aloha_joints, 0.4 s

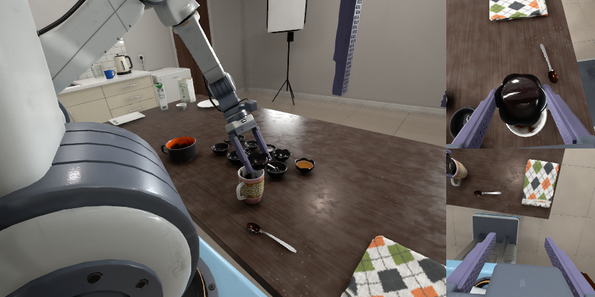R joints 17 -8 116 0 72 -17, 547 -267 428, 0 0 -100, 0 -100 0, 80. L joints -5 47 106 55 41 45, 701 20 150, -3 -54 -84, -100 5 0, 70. Torso joints 758. Camera 281 -311 492, 58 66 -47, 71 -69 -10
[-0.081, 0.814, 1.851, 0.963, 0.710, 0.778, 0.87, 0.297, -0.133, 2.023, -0.001, 1.251, -0.298, 1.00, 0.758]

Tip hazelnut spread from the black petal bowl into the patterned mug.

[-0.333, 0.845, 1.758, 1.043, 0.631, 0.982, 0.75, 0.298, -0.133, 2.023, 0.000, 1.251, -0.299, 1.00, 0.758]
